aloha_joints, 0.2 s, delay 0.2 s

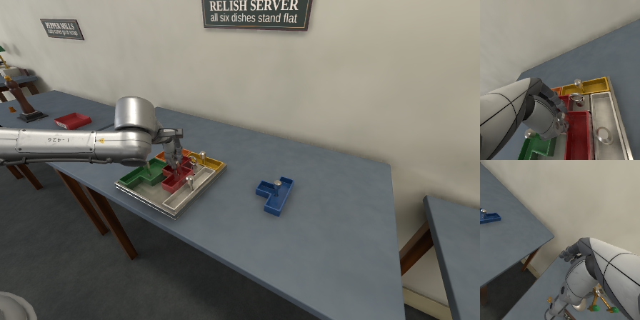R joints -1 94 50 116 -82 100 -151, 377 -416 298, 0 0 -100, 100 0 0, 104, tips 9 -10 133, 25 112 135, 7 113 135, -11 113 131. L joints 63 88 -66 133 53 -72 86, 585 358 84, 2 -2 -100, -96 -28 -1, 13, tips 16 -34 134, 26 -63 135, 6 -64 135, -11 -59 131. Torso joints 607. Base. Head 15 36. Camera 138 22 472, 78 21 -59, 26 -97 0
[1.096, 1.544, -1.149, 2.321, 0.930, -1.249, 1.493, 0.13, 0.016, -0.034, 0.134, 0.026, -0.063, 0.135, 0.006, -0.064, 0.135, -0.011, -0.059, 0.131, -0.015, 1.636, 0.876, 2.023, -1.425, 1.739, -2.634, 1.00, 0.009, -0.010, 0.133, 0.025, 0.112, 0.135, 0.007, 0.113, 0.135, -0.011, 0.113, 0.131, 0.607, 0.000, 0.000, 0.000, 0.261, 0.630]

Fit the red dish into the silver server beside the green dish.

[1.080, 1.535, -1.156, 2.317, 0.905, -1.242, 1.501, 0.00, 0.017, -0.052, 0.128, 0.023, -0.051, 0.131, 0.006, -0.058, 0.132, -0.011, -0.059, 0.131, -0.015, 1.635, 0.876, 2.023, -1.425, 1.739, -2.634, 1.00, 0.009, -0.010, 0.133, 0.025, 0.112, 0.135, 0.007, 0.113, 0.135, -0.011, 0.113, 0.131, 0.608, 0.000, 0.000, 0.000, 0.261, 0.630]
